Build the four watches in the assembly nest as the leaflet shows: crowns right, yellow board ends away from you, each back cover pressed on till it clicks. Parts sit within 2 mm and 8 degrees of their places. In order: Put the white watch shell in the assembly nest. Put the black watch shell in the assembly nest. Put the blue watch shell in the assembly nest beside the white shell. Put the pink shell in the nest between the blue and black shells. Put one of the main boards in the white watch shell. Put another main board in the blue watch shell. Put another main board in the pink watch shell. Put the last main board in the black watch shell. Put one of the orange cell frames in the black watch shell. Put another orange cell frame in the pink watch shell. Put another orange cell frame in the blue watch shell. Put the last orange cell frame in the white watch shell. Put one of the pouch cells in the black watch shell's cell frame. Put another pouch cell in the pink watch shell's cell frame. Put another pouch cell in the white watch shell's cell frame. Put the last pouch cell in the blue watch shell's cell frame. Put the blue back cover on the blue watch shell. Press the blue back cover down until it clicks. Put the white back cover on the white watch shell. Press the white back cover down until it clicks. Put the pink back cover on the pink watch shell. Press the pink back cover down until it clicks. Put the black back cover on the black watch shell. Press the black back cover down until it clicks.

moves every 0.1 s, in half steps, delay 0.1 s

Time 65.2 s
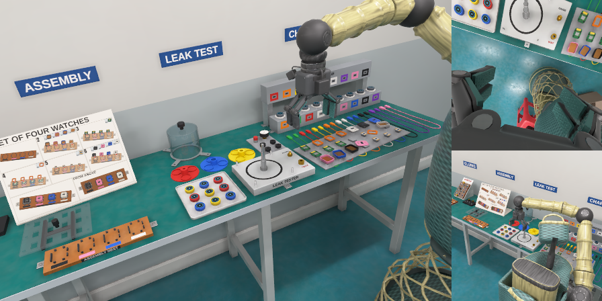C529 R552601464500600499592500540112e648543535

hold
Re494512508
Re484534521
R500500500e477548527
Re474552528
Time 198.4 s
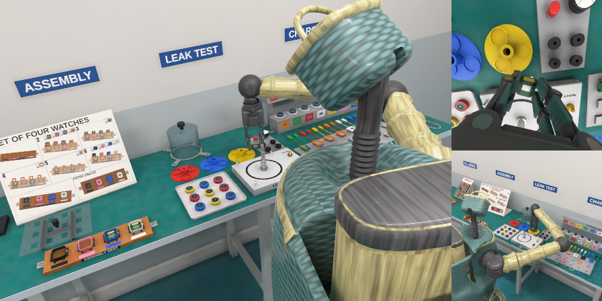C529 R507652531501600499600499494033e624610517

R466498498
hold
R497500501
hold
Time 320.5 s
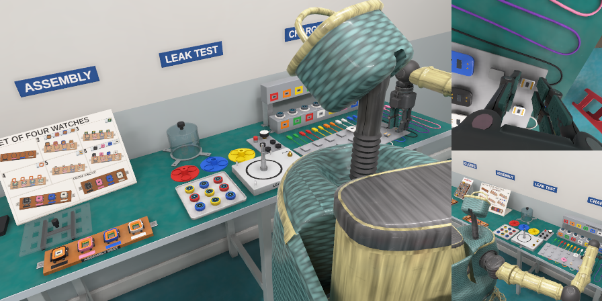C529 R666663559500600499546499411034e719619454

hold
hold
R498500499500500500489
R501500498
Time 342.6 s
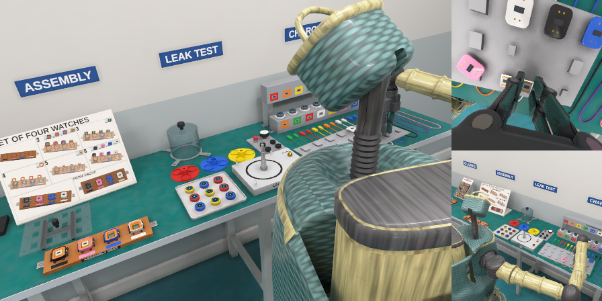C529 R642659549501600501591499541020e716620460

R376482473500518500500e459492556
R371484471499520502500e453492562
R370486473499520502500
R370488473499520502500
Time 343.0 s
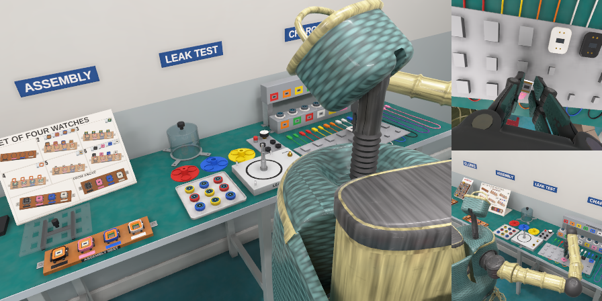C529 R615656544501600501596499527020e706617473

R368488472499520502500
R370488473500520500500e428488568
R369490470500520500500e418492571
R369492470499520502500
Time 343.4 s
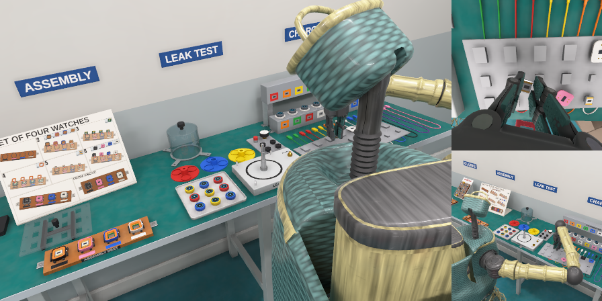C529 R586653538502600501599498513020e690614488

R368492472499520502500
R370494473499520502500e405484561
R370496473499518502500e400490558
R371498471502518501500e398490553
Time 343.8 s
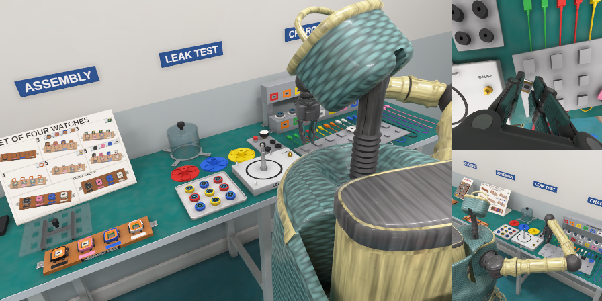C529 R558652532502600500600498497020e668610502

R374498472502520501500
R382498476499518502500
R396498478499516502500
R416502482502512501500e424496523
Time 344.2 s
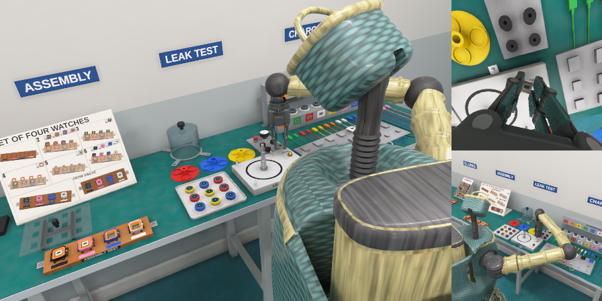C529 R531652526502600499599498484020e646606511

R444502488502508501500
R470500493499506502500
R486498496
hold
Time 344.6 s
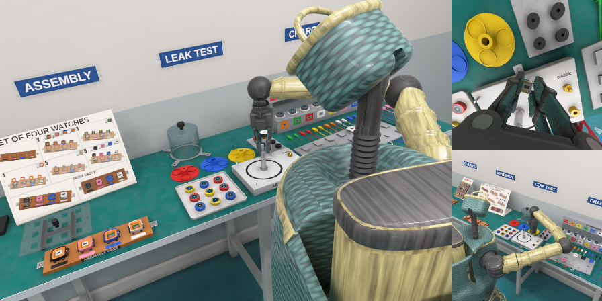C529 R521652524501600500597498478020e638606513

hold
hold
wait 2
R502500501
hold
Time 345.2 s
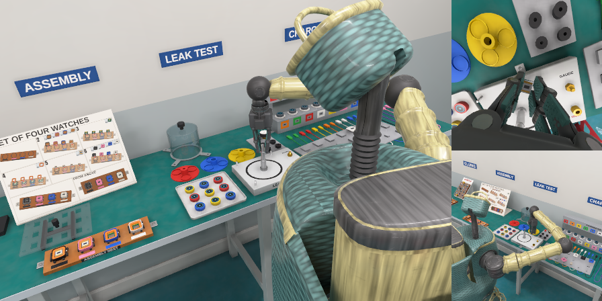C529 R521652524501600500597499478020e638606513

hold
hold
B500500502
B500500510
B500500521
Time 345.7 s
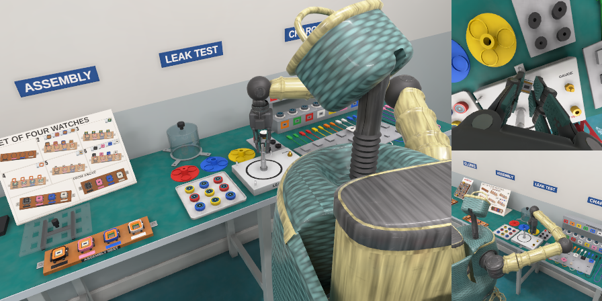C529 R520652524501600500598499478020e637606514

R496502500 B500500533
B500500544
B500500553
R498498499 B500500561
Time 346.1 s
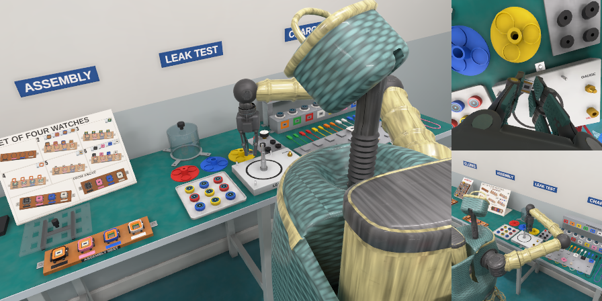C529 R502652519501600500599499489020e617606523

B500500567
R498500499502498501500 B500500573
R498500499 B500500576
R499500497 B500500579
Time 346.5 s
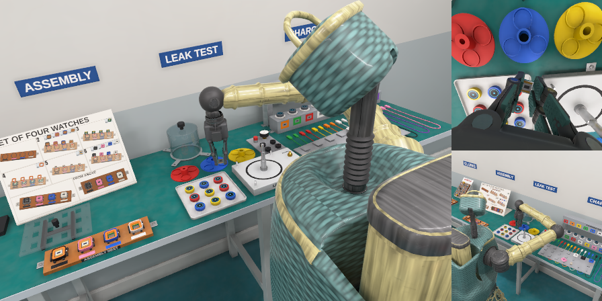C529 R471652505501600500599499510020e581606532

B500500579
B500500577
B500500573
B500500568
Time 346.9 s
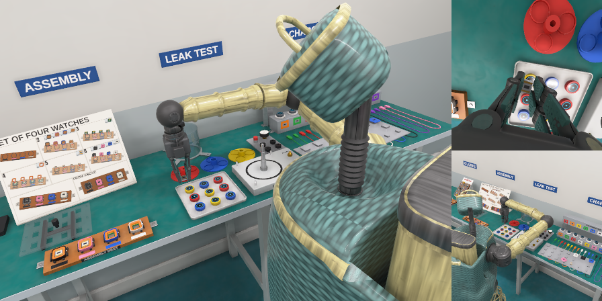C529 R440652481501600501594499533020e541606534

B500500562
B500500554
B500500544
R502498501 B500500534
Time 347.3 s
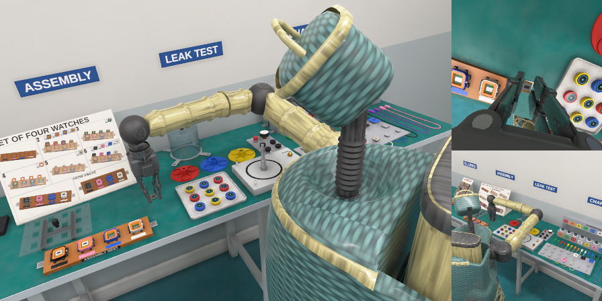C529 R419652456501600501586499551020e513606529

B500500524
R501500503 B500500513
R503500503500502500500
hold
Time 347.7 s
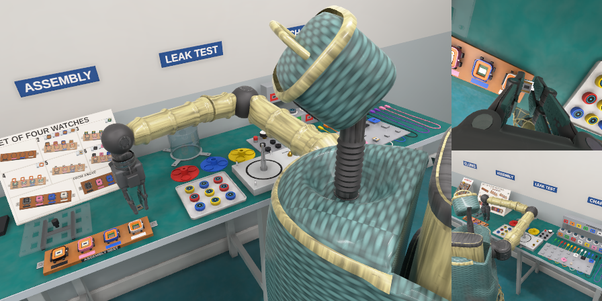C529 R415652450501600501584499555020e505606527

hold
hold
R491520476500514500500
R485536456498526499500
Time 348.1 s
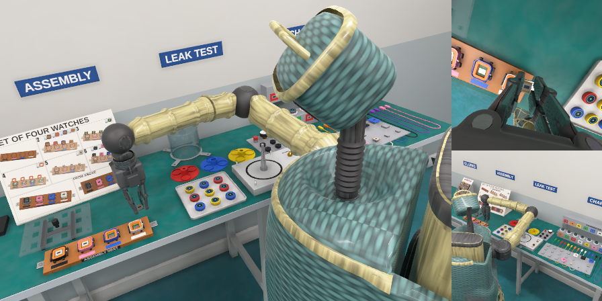C529 R415652450500600501585499553020e504606527

R485538456501524498500
R489526471500516500500
R496512485
hold
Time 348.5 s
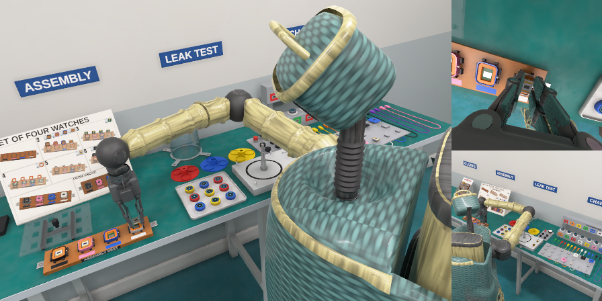C529 R412659443501600501592498539020e499608523

hold
hold
R499502497
R497506497
R497506497
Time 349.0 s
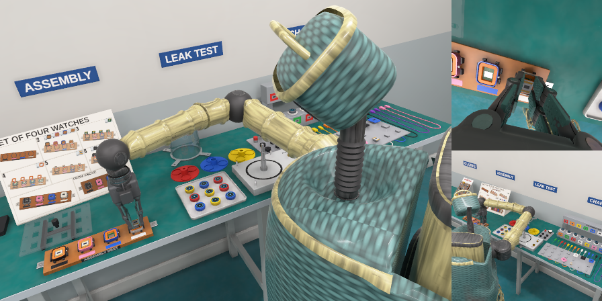C529 R412660442501600500592499539020e499608523

R498504499
R502502501
hold
R500500500
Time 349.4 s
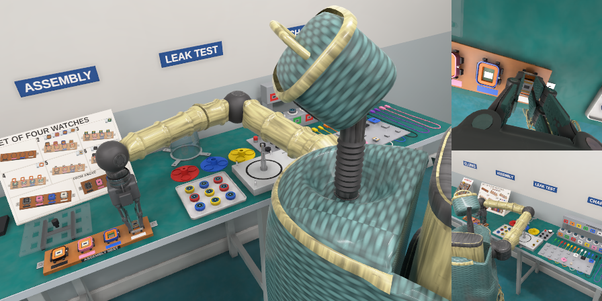C529 R412661442501600500592499539020e499609523

hold
hold
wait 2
R499500497
hold
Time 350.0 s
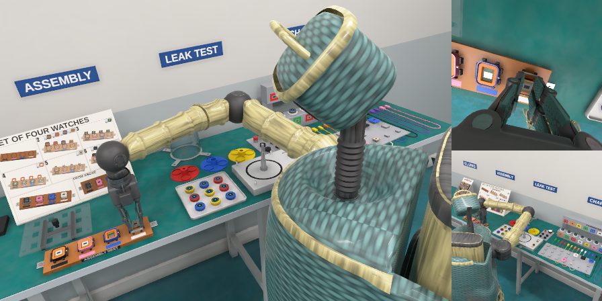C529 R412661442501600500592499539020e499609523

hold
hold
R500498500500500500510
R500500500500500500506
R499500497
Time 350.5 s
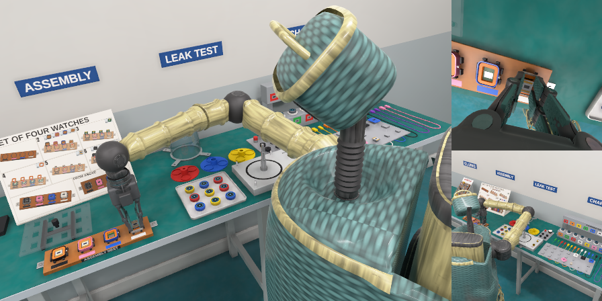C529 R412661442501600500592499539030e499609523

hold
hold
R501500503
hold
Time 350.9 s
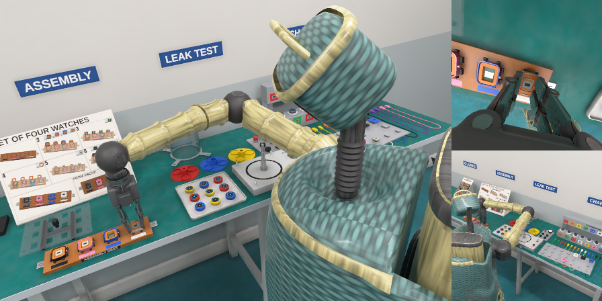C529 R412661442501600500592499539026e498609523

hold
R499498497
hold
R502498501
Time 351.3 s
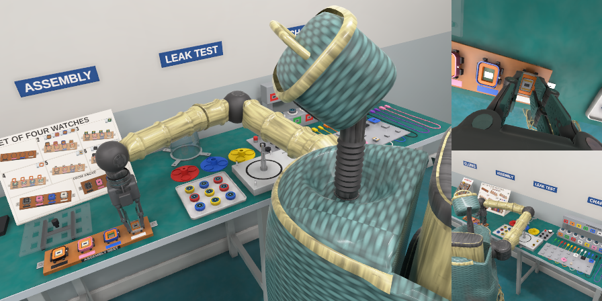C529 R412661442501600500592499539026e498608523

R505488504
R510476513500498500500
R524462530500492500500e532492521
R539456550500488500500e550492531
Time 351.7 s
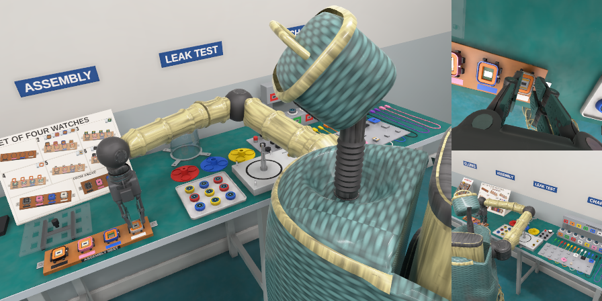C529 R414656445501600501591499542026e502607525

R552470569500484500500e571496543
R561490580500482500500e585506549
R564500583501482498500e592512550
R563500585501480498500e590510543
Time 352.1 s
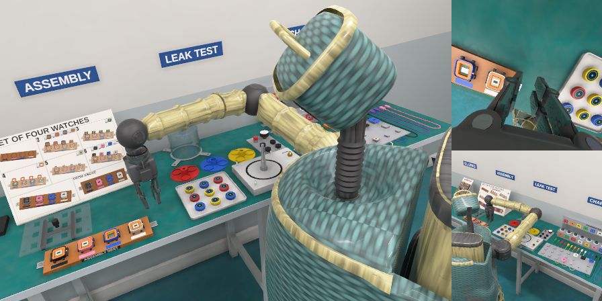C529 R427652461501600501585499553026e520608535

R563498585501480498500e594512540
R564498588501482498500e597514537
R564496588500482500500e598510531
R565494586500480500500e598512526
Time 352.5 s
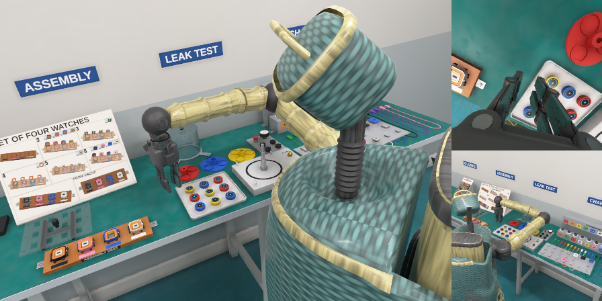C529 R441652480500600500576500565026e541610543

R565494586501480498500
R563496585501482498500
R563498585501482498500
R564500583501482498500e594514509
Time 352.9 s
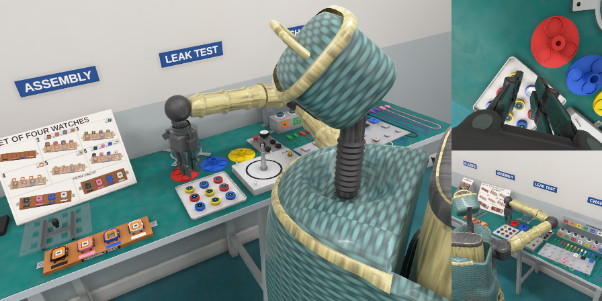C529 R455651499500600500566500575026e563612547

R559502579501482498500e587516506
R552502569503484499500e575514503
R535500549502490501500
R521502527500494500500
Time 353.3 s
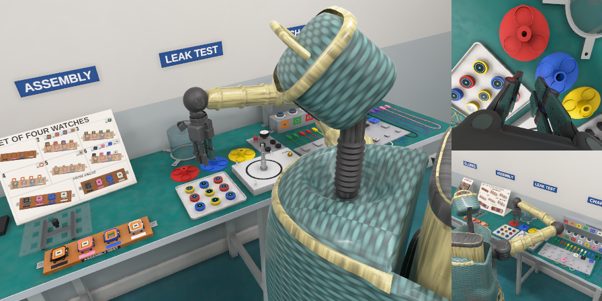C529 R467652514500600501557499582026e579615547

R509502510
hold
hold
hold
R498498499
